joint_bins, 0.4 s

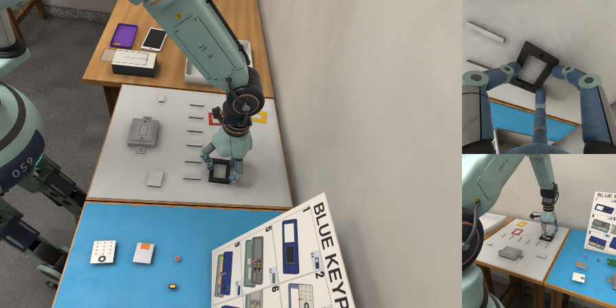R joints -16 43 89 -4 41 5, 516 152 22, 0 -1 -100, 97 23 0, 48, tips 0 -38 146, 23 17 148, -24 17 148. Torso joints 263. Base. Camera 563 -304 638, -6 63 -77, 95 27 15

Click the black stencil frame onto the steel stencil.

125 107 140 128 137 131 59 128 128 128 128 128 128 128 128 128 128 128 128 128
